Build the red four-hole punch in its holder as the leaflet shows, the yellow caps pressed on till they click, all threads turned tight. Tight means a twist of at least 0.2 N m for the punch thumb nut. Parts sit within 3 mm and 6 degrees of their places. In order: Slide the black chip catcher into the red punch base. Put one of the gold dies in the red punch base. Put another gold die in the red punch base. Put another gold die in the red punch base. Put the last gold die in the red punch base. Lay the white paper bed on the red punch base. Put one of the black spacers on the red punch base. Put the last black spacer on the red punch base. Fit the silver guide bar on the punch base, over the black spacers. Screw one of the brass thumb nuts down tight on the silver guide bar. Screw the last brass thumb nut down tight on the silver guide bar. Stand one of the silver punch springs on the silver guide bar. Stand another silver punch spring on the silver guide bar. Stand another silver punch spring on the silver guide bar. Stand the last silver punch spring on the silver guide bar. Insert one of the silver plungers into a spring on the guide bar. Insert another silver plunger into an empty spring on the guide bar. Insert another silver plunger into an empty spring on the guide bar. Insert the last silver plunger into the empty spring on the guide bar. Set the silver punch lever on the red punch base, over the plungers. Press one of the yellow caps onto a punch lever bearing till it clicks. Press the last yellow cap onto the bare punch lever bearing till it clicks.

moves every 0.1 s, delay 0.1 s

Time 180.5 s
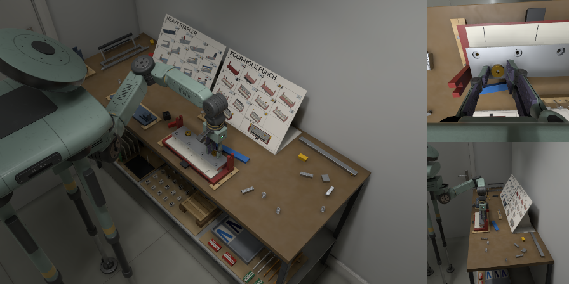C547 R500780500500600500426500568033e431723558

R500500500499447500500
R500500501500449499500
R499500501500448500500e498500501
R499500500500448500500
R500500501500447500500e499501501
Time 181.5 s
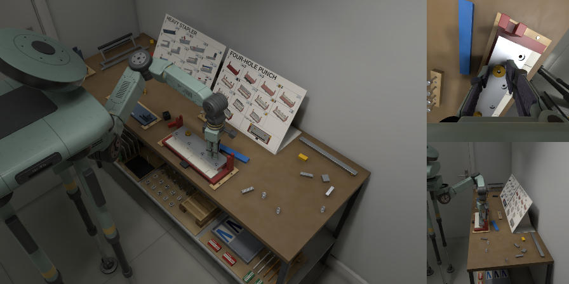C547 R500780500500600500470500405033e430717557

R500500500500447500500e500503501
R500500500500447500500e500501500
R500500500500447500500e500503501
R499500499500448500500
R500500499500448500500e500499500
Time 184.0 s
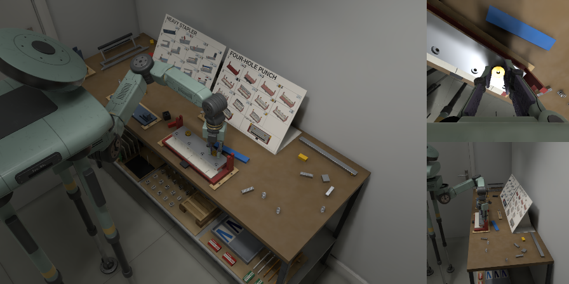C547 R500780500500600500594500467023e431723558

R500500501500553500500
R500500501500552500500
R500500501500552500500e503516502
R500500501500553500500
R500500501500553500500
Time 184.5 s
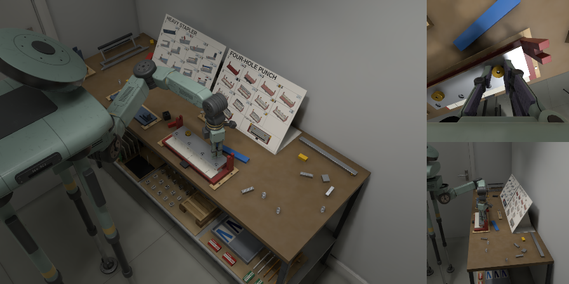C547 R500780500500600500523500403023e433731559

R500500501500552500500e499497500
R500500501500553500500
R500501501501552500500
R500501501501553500500e500499500
R500501501500553500500e499493499
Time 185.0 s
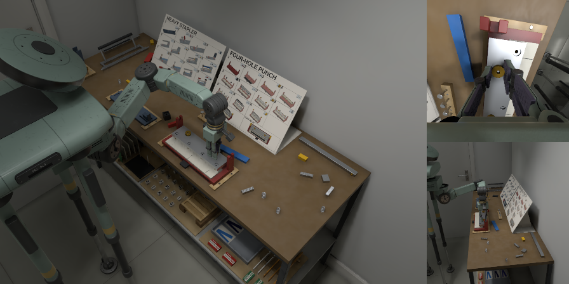C547 R500780500500600500431500428023e434734559

R500501501500552500500
R500501501501552500500
R500501501501553500500e500495499
R500501501500552500500e497492500
R500501501500552500500
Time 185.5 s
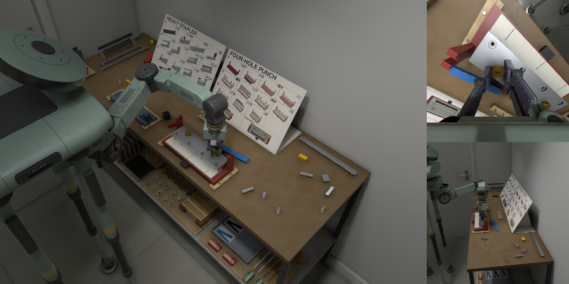C547 R500780500500600500402500520023e434733559

R500501501500553500500e500505501
R500501501500551500500e498494500
R500501501500553500500
R500501501500553499500
R500501501500553499500
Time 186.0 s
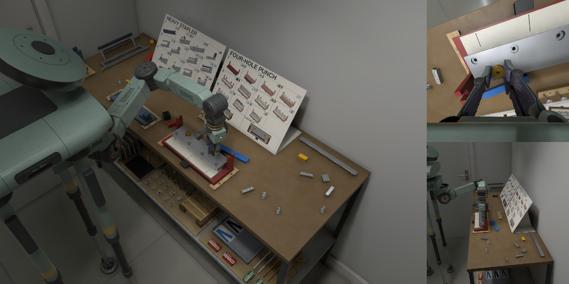C547 R500780499500600500463500593023e434733559

R500501500500553500500
R500501500501550500500
R500501500500530500500
R500501501500511500500
hold
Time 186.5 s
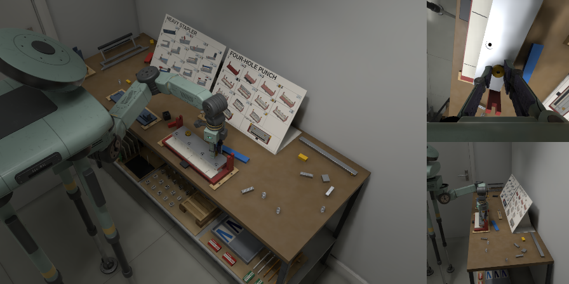C547 R500781500500600500547500588023e435738559

hold
R500501500500500500510
hold
hold
hold
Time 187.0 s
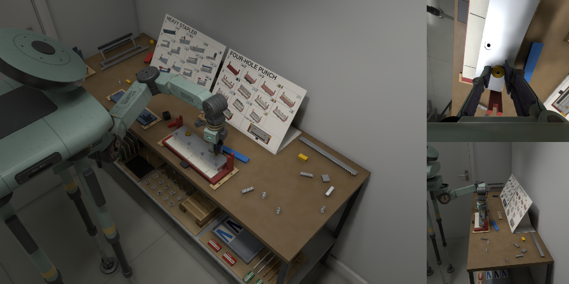C547 R500781500500600500548500588031e435738559

hold
hold
R501500500500488500500
R501499500500466500500
R500499500500452500500
R500500500500448500500
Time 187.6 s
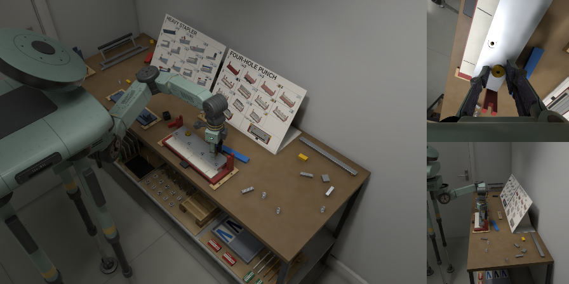C547 R500781500500600500526500596033e435737559

R500501500500448500500
R501500501500448500500
R501500501500447500500
R500500501500447500500
R500500500500447500500
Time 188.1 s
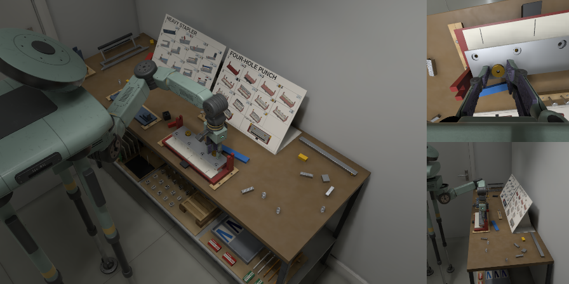C547 R501781500500600500433500575033e433730559

R500499500500448500500
R500499501500448500500
R500500501500449499500
R500500500500447499500
R499500500499448500500
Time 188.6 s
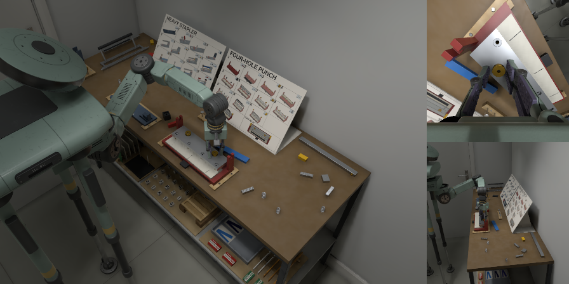C547 R501781500500600500401500484033e431721558

R500500500499448500500e497492498
R500500501500447500500e500501500
R500500500500447500500
R499500500500447500500e499501501
R499500500500448500500e500503501
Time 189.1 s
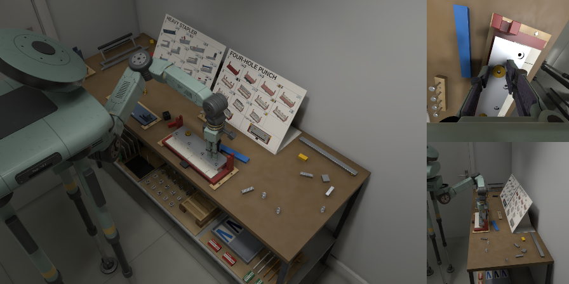C547 R500781500500600500461500408033e430717556

R500500500500448500500
R499500500500448500500e500500500
R499499500500448500500e500502501
R500500500500448500500e501504501
R500500500500447500500e500502501
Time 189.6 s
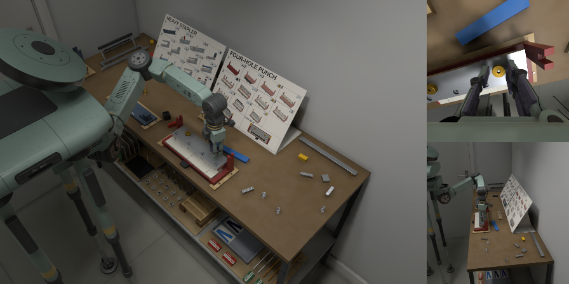C547 R500781500500600500555500416033e429717557

R500501499500448500500e499496499
R500500499500448500500e501501500
R500500499500447500500
R500500500500447500500e498490497
R500500500500461500500
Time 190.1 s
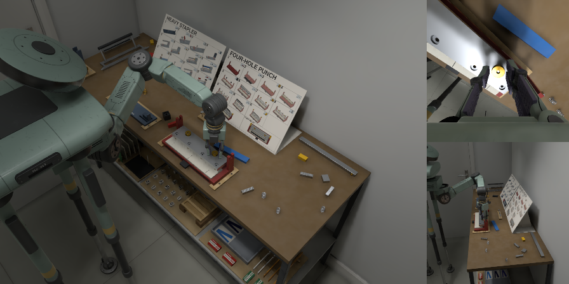C547 R500781500500600500600500502033e429716556

R500500500500480500500
hold
R500500500
R500500500499500500466
hold
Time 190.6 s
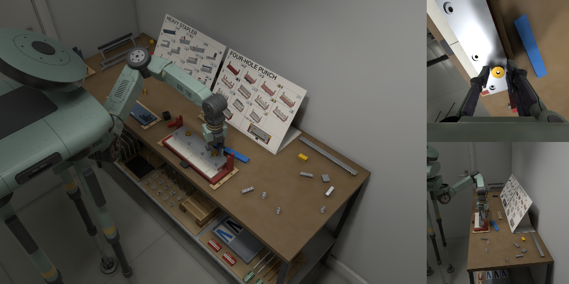C547 R500781500500600500593500538033e429713555

hold
hold
hold
hold
R500499500501512500500
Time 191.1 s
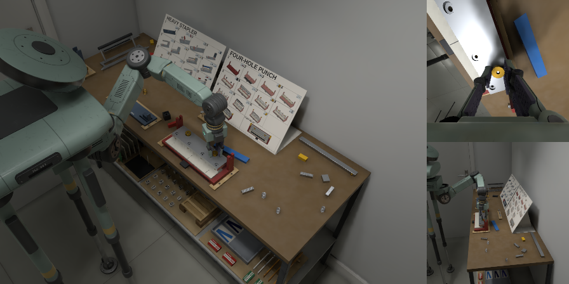C547 R500781500500600499592500538023e429714556

R500499500501532500500
R500499500500546500500
R500499500499550500500
R500499501500550500500
R500499501500550500500e503518505
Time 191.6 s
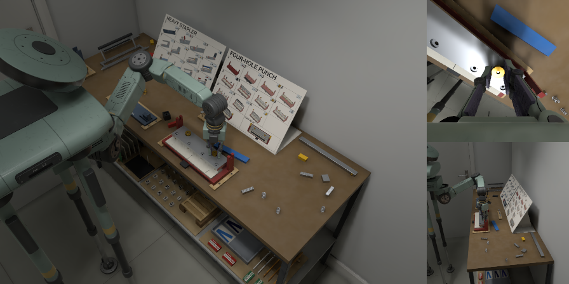C547 R500781500500600500597500478023e430719557

R500499501500551500500
R500499501500551500500
R500499501500550500500
R500499501500551500500
R500499501500551500500e503515502
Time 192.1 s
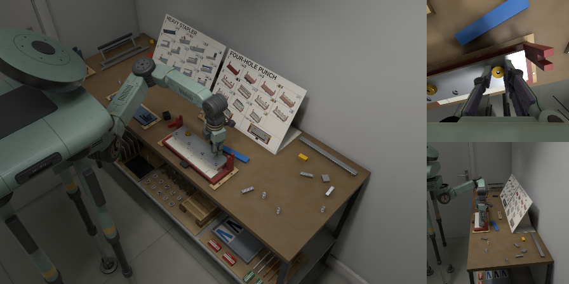C547 R500781500500600500538500407023e432728559

R500499501500551500500
R500499501500551500500
R500499501500551500500e501504500
R500499501500551500500e498494500
R500499501501550500500
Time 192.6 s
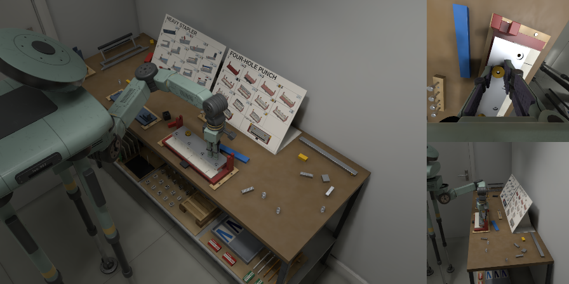C547 R500781500500600499444499417023e433734559

R500499501501551500500
R500499501500551500500e499498500
R501499501500551500500e498493500
R500499501501551500500
R500499501501552500500
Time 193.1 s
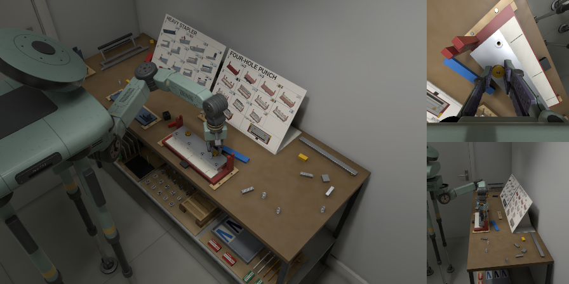C547 R500781500500600499400500496024e433733559

R501499501500551500500e499497500
R501499501500551500500e499492499
R501499501500552499500
R502499501500541499500
R500499500500520500500
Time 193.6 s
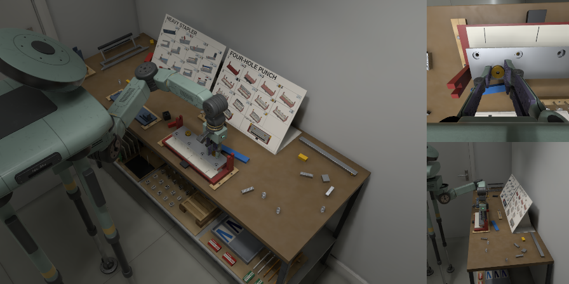C547 R500781500500600500440500580023e434734559

hold
hold
R500499500500522499500e497493500
R500499500500544499500e496490500
R500498501500552500500
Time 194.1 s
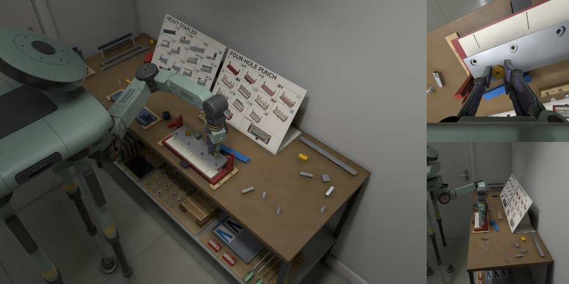C547 R500781499500600500467500594023e434734559

R501499500500550500500
R500499500500532500500
hold
hold
hold
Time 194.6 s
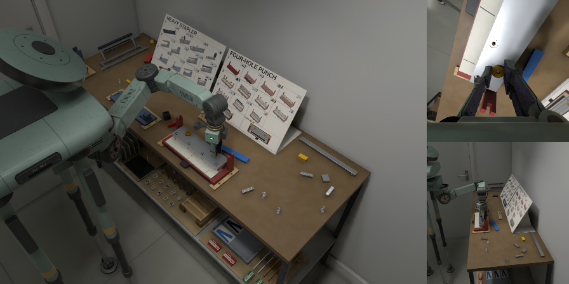C547 R500781499500600500531500595023e434735559

R500499500500500500511
hold
hold
R500500500
R500493500
